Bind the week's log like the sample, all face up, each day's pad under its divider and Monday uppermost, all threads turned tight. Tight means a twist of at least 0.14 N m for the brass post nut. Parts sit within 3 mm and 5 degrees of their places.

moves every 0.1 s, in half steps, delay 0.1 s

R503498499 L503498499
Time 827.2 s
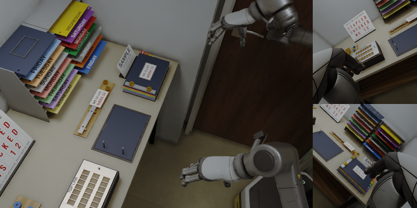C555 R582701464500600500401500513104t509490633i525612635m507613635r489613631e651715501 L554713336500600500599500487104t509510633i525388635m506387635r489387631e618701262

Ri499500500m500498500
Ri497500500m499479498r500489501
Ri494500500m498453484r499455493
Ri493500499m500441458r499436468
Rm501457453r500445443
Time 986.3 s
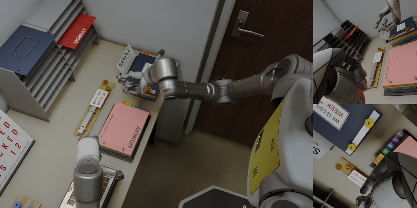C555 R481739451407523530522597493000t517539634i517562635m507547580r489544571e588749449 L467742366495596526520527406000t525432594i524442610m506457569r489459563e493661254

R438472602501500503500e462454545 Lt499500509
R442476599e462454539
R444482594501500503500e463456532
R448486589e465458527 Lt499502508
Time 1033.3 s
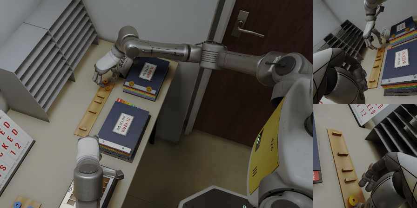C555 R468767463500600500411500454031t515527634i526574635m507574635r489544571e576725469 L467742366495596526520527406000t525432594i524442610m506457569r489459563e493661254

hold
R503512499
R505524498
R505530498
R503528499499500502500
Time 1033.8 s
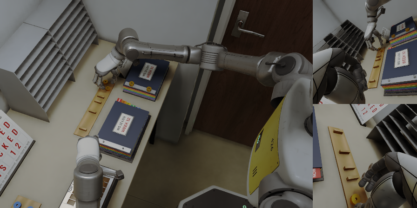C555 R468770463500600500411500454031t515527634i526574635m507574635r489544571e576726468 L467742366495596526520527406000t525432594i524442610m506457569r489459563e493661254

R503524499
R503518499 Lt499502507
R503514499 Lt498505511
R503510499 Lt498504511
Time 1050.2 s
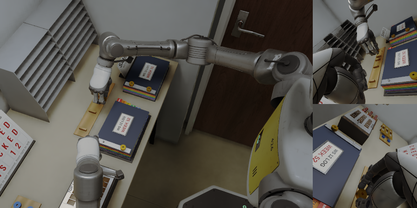C555 R467760435500600501467501405014t516536633i525568635m506565634r489547560e559714464 L467742366495596526520527406000t525432594i524442610m506457569r489459563e493661254

R511492401498442499500t499507498
R511492401499442497500t499507498
R510492402501444498500t499507498
R508492402500444500500t499507498
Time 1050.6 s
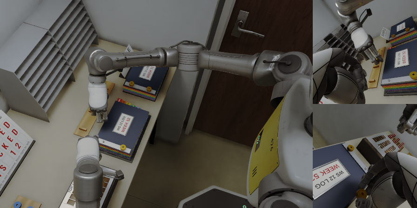C555 R469760414500600500510500400014t516536633i525568635m506565634r489547560e548712453 L467742366495596526520527406000t525432594i524442610m506457569r489459563e493661254

R510494409500448500500t499507498i500495499
R509498421500454500500t499507498 Lt499504509
R508506445500468500500t499507498
R507514473500484500500t499507499m500496499
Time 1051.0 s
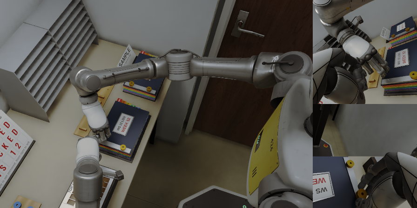C555 R470759395500600500546500411014t516536633i525567635m506565634r489547560e538708439 L467742366495596526520527406000t525431594i524442610m506457569r489459563e493661254

R505514493498494499500t499507499 Lt499501507
Rt499508498
Rt499510497i499495499m500496498
Rt499510497 Lt499502508
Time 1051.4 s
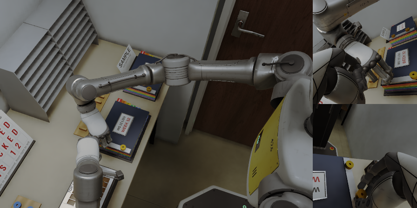C555 R470762391501600500553499415014t516536634i526567635m507565634r489547560e536709434 L467742366495596526520527406000t525432593i524442610m506457569r489459563e493661254

Rt499509497m500495498 Lt499502507
Rt499509497i499494498 Lt498505511
Rt499509497 Lt499501507
R502502505502502501500t499509497 Lt499502510
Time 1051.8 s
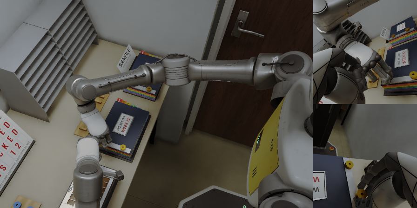C555 R470762391501600500553500415013t516536634i525567635m507564634r489547560e536709434 L467742366495596526520527406000t525432593i524442609m506457569r489459563e493661253

R503506508501504503500t499510498m500496499 Lt499501507
R504508506t499510498 Lt499501510
R505508504t499510498
R504508502t499510497 Lt499502507
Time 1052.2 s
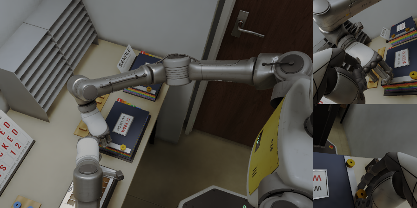C555 R470763392499600500551500414013t516535634i525566635m507564634r489547560e537710435 L467742366495596526520527406000t525431594i524442610m506457569r489459563e493661253

R504510502500502500500t499510497
R504506502500516500500t499510497
R503502503500536500500t499509497e521516528
R505498504500562500500t499509497m500496498 Lt498504511
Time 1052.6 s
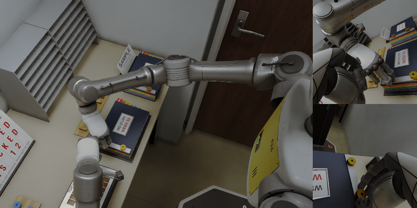C555 R470765392500600500548500412013t516536634i525567635m507564635r489547560e538711436 L467742366495596526520527406000t525432593i524442609m506457569r489459563e493661254

R505498504499582502500t499509497 Lt499500508
R505498504499592502500t499509498
R505498504499594502500t499509498m499495498
R506498502499594502500t499509498 Lt499501510
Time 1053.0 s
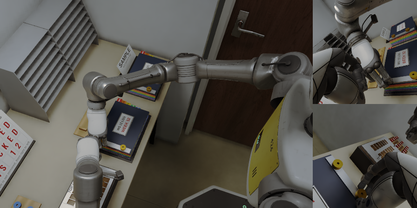C555 R470765392500600501487501401013t516536634i525567635m507565635r489547560e553723449 L467742366495596526520527406000t525432593i524442610m506457569r489459563e493661253

R506498500497594501500t499509497 Lt499502508
R506498500497594503500t499509497e555566486 Lt499501510
R506498500499594502500t499509497 Lt499502511
R507498499501594503500t499508497
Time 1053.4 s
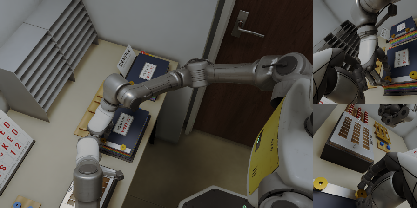C555 R471765392500600500428500431013t516536634i525567635m506565635r489547560e565736448 L467742366495596526520527406000t525432593i524442610m506457569r489459563e493661254

R505498498501594503500t499508497m500494497
R505498498501594503500t499508497
R506498496502592501500t499508498
R504498495502594501500t499508498m500495498e480512438
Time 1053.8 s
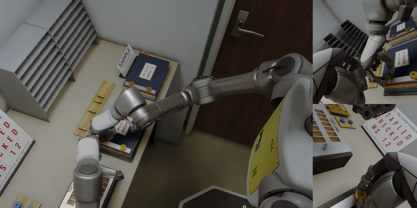C555 R471765392500600500400500492013t516536634i525567635m507564634r489547560e568747433 L467742366495596526520527406000t525431594i524442610m506457569r489459563e493661254

R504498495502590501500t499508498e459482472
R503498497502572501500t499509498e453468494
R503496497500552500500t499509498e460468498
R503496497500528500500t499509498
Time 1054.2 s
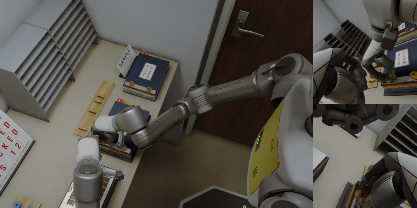C555 R471765392500600500410500543013t516536634i525567635m507564634r489547560e563744430 L467742366495596526520527406000t525431594i524442610m506457569r489459563e493661254

Rt499509497
Rt499509497
Rt499509497
Rt499507498i499496499m500496498 Lt498505509
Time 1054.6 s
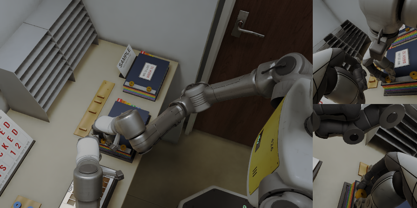C555 R471765392499600500416499554013t516536634i525567635m507564634r489547560e560742429 L467742366495596526520527406000t525431594i524442610m506457569r489459563e493661254

R499496497500494500500t500502500i500499500m500499500
R496494498500482500500t500499500i500501500m500501500 Lt499503510
R498494499500442500500e505480561 Lt499501507
R500494500500404500500i500502500m500501500 Lt499501509
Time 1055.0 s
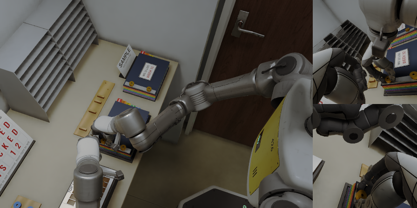C555 R471765391500600500411500545016t516534635i525567635m507565635r489547560e560741431 L467742366495596526520527406000t525432594i524442610m506457569r489459563e493661254

R503496503500382500500t500500499m500501500
R503496503498378499500t500499500i500502500m500502500 Lt499503510
R503496503498378499500i500501500
R501494503498378499500i500499500 Lt499504509
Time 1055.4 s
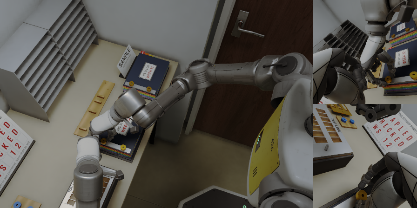C555 R471765391500600502407501464020t516532634i525569635m507567635r489547560e563732451 L467742366495596526520527406000t525431594i524442610m506457569r489459563e493661254

R501494503496380498500t500499500i500499500m500502500r500498504 Lt499502509
R499494502496382498500i501500500r500498505
R499494502496380498500t500499500i500501500r500499506 Lt499504508
R501494498498378499500i500501500r500499505 Lt498505510
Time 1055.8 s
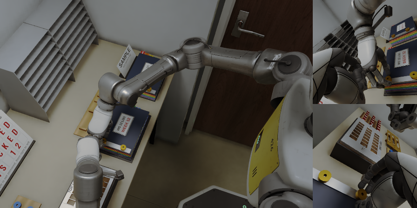C555 R471765392500600502467502406021t515532634i526569635m507569635r489545564e554712460 L467742366495596526520527406000t525431594i524442610m506457569r489459563e493661254

R501492498498378499500r500499504 Lt499501506i499509466
R503494497499378497500
R503498497500384496500 Lt499500509
R503500497502394496500 Lt499501507
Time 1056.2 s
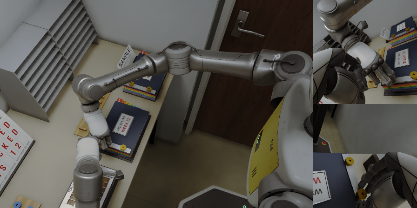C555 R470765392499600500551501414022t515531634i526570635m507570635r489544569e538703444 L467742366495596526520527406000t525432593i524442610m506457569r489459563e493661254

R505498498501432498500r500500501 Lt499501510
R507496499503472499500r500500502 Lt499502508
Rm500501501 Lt499502510
Lt499503508
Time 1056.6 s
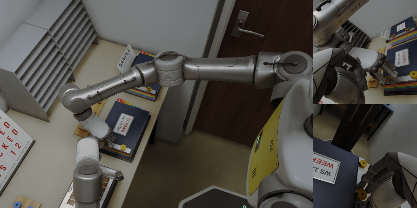C555 R470765391500600500581500441022t515531634i526570635m507570635r489544570e529698427 L467742366495596526520527406000t525432594i524442610m506457569r489459563e493661254

R504498502500500500500 Lt499502510
hold
Rt501503500i500498500m500496500
Rt501505500i500496500m500494500
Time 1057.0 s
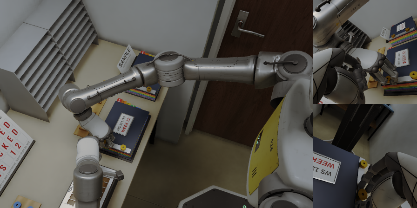C555 R470765391500600500581500441023t515531634i526570635m507571636r489544571e529698426 L467742366495596526520527406000t525431594i524442610m506457569r489459563e493661254

Lt499503510
Rt501504500i500496500m500496499
Rt500504499i500499500
Rt501515495i499494498m499492496r500500498
Rt502524490i498489496m499488494r500500497
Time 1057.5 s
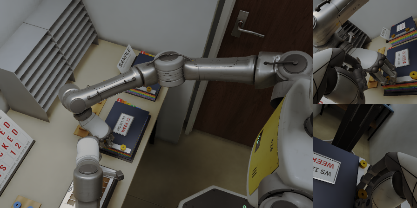C555 R470765391500600500581500441015t516535634i526567635m507566635r489544571e529698426 L467742366495596526520527406000t525431594i524442610m506457569r489459563e493661254

Rt502524491r500500497
R504496502500512500500t502524491i498488496r500500497
R506496502500536500500t502525490m500488495r500500497
R506496502499566502500t502526490i498486495r500500497e529520571
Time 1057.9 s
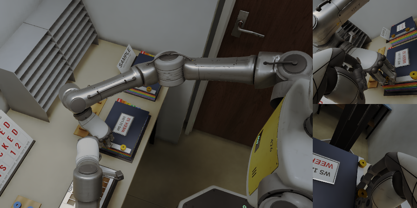C555 R470765391500600501577500436012t516537634i526566635m506564635r489544567e529698427 L467742366495596526520527406000t525431594i524442610m506457569r489459563e493661254

R506498502499594502500t502525490i498487495r500500497
R506496502499614502500t502524491r500501497
R506496502497620501500t502523491i498489496m499489495r500501497
R504498502497620503500t502522492m499490496r500501497
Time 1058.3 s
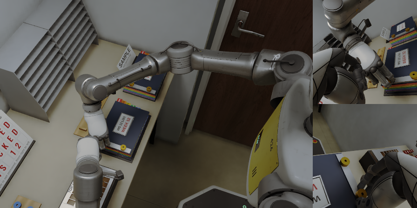C555 R470765392500600502518502402012t516537634i526566635m507564635r489545563e540704446 L467742366495596526520527406000t525431594i524442610m506457569r489459563e493661254

R504498500497618503500t501521492i498490497r500501498
R505496498497614503500t501520493m499491496
R505498498497614503500t501520493r500501499
R504498495498614504500t501519493 Lt499504508
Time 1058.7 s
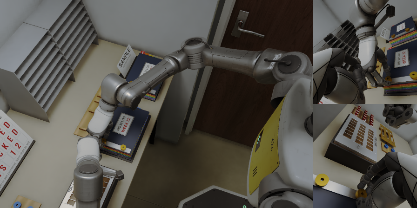C555 R471765392501600501438502421012t516537634i526567635m507564635r489546561e556713461 L467742366495596526520527406000t525431594i524442610m506457569r489459563e493661253

R502496494498618504500t501518494i498490497 Lt499502509
R502496494499620502500t501519494i498491497m500492497 Lt499502508
R502498496501622503500t501519494 Lt499504509
R500496496501614503500t501519493m500493497 Lt499501507
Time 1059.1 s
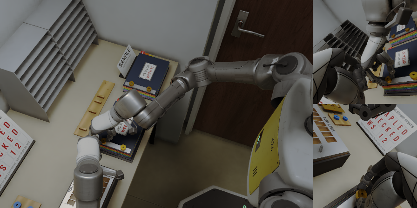C555 R471765392501600499400501494013t516536634i525566635m507564635r489546560e563730452 L467742366495596526520527406000t525432594i524442610m506457569r489459563e493661254

R502496496501594503500t501518494i499492497
R502496496504568502500t501517494 Lt499501509
R502496496504536500500t501517494 Lt499501507
R501496498502512501500t501517494 Lt499502509
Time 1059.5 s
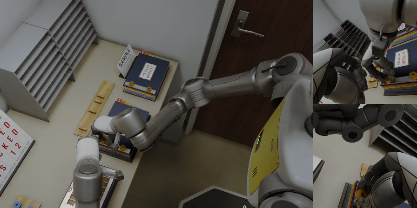C555 R471765391500600500415500553013t516536634i526566635m507564635r489546560e560739434 L467742366495596526520527406000t525432594i524442610m506457569r489459563e493661254

R503496499t501519494 Lt499503508
Rt501520493m499492497 Lt498505510
Rt500513496i499494498m500495498
R501494498500494500500t500503499i500498499m500499499
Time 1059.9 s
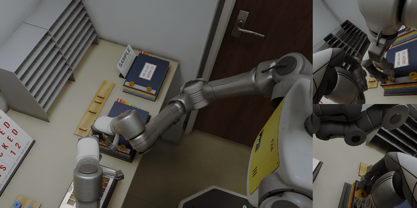C555 R471765391500600500416499554013t516536634i526566635m506564635r489546560e559740432 L467742366495596526520527406000t525433594i524442610m506457569r489459563e493661254

R501492498500474500500t500499500i499500500m501500500
R502492501500434500500t500499500i500501500m500501500e511474572
R504492502500398500500t500499500e517456605
R504494502498382499500t500499500i500501500m500501499e515440610
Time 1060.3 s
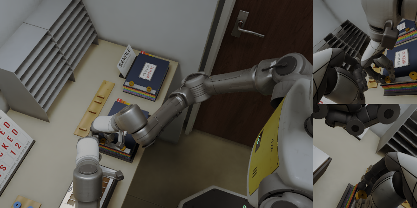C555 R471765391500600501403500525016t516534634i525567635m507566636r489546560e560737438 L467742366495596526520527406000t525433594i524442610m506457569r489459563e493661254

R504496502498376499500t499497500i500503500m500503499
R504498502498378499500t499497500i500502500
R501496503496380498500i500501500
R500496504496382498500i500499500e450406522
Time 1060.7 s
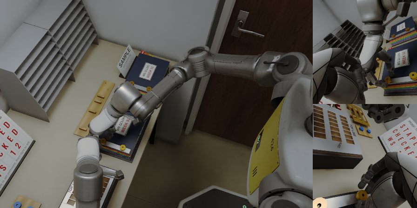C555 R471765391500600502420502440022t515531634i526570635m507569635r489546560e561722458 L467742366495596526520527406000t525433594i524443610m506457569r489459563e493661254

R500494504496382498500r500499501
R501494503496382498500i500501500m500501500r500498505
R501494498498380499500r500498506
R502494496499378497500r500499506
